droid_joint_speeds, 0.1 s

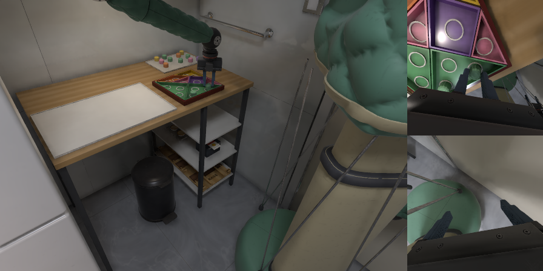R joints -50 7 -5 86 -14 -13 25, 23 -272 448, 40 -1 -92, -4 -100 -1, 110. L joints 44 79 -83 125 59 -64 48, 464 436 897, 0 0 -100, -8 -100 0, 28. Torso joints 890. Base. Camera -589 511 1405, 79 -5 -62, -3 -100 4

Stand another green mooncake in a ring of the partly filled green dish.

[0.00, 0.00, 0.00, 0.00, 0.00, 0.00, 0.00, 0.00, -0.02, -0.02, -0.01, -0.03, -0.02, 0.02, 0.00, 0.76, 0.000, 0.000, 0.000, 0.00]
